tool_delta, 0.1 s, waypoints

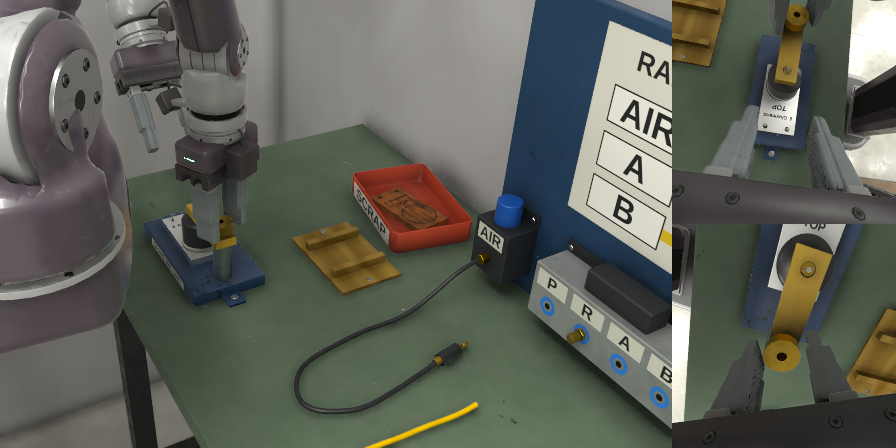R -121 545 823, 0 100 0, 54 0 84, 40. L -200 501 953, 31 79 -53, -86 0 -50, 45. Base. Camera 1424, 2 55 83, 100 -3 0

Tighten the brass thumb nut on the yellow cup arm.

R500500500500500469500 L500500500 B500500500
